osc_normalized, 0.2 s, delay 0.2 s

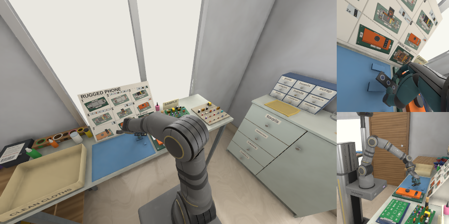R 497 62 890, 0 0 -100, 83 -56 0, 11, tips 14 23 91, 15 55 92, 5 37 54. Base. Camera 16 120 1441, 69 -35 -63, -46 -89 0

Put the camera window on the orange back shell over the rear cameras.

[0.053, -0.206, -0.014, 0.001, 0.007, 0.225, 1.00, 0.000, 0.000, 0.000, 0.000, 0.000, 0.000, 0.000, 0.000, 0.000, 0.000, 0.000, 0.000]
